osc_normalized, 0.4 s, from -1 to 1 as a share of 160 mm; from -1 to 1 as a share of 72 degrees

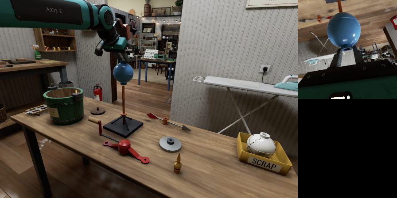R 593 251 389, 63 30 -72, -43 90 0, 33. Camera 206 -389 471, 62 69 -36, 76 -65 5

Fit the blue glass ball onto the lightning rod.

[-0.008, 0.001, -0.289, 0.000, 0.000, 0.000, 0.57]
